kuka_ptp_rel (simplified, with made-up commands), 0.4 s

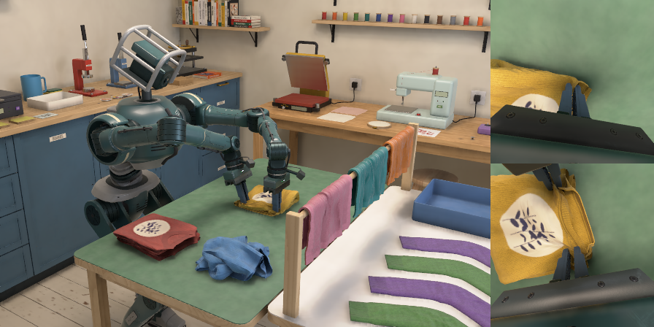R joints 106 4 -112 100 -96 69 97, 436 47 803, 32 0 -95, 0 -100 0, 9. L joints 92 11 -99 62 96 -83 -129, 566 53 800, 1 0 -100, 2 -100 0, 4. Torso joints 256. Base. Camera 1349 -1370 1534, -51 79 -33, 84 54 0

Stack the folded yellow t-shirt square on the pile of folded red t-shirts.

R: PTP_REL {A1 1.67, A2 0.13, A3 1.73, A4 0.08, A5 1.98, A6 1.52, A7 -0.82}
R: GRIP(6.1)
L: PTP_REL {A1 2.08, A2 0.72, A3 0.06, A4 1.26, A5 1.34, A6 -1.20, A7 0.37}
L: GRIP(0.0)
